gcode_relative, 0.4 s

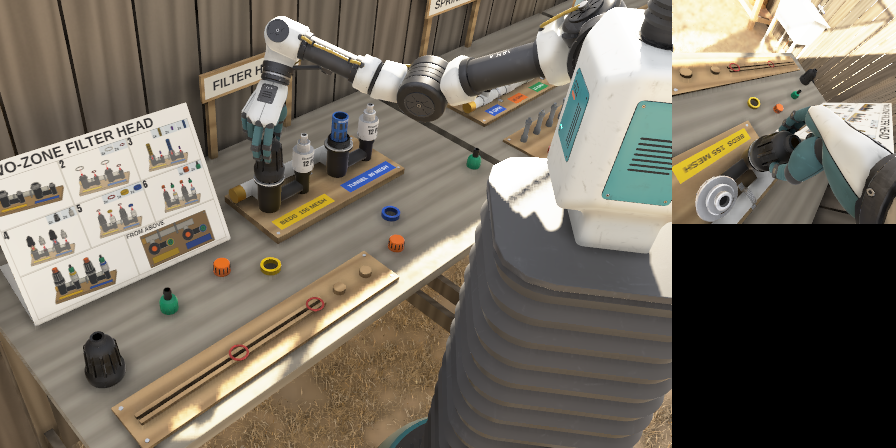R 562 -317 175, 1 0 -100, 23 97 0, 49, tips 14 16 124, 24 79 125, 6 80 125, -10 40 65, -22 39 59. Base. Camera 347 858 987, 4 -76 -65, -99 -11 6

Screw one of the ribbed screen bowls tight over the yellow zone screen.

G91 G1 X0.4 Y0.9 Z-0.1 A-0.1 B0.3 C-36.5 S32.0
M100 (thumb) 1.6 13.3 -3.6
M100 (index) -0.9 -9.2 -1.7
M100 (middle) -0.9 -8.0 -1.4
M100 (ring) 0.0 -0.2 -2.7
M100 (little) 0.4 0.6 -2.4
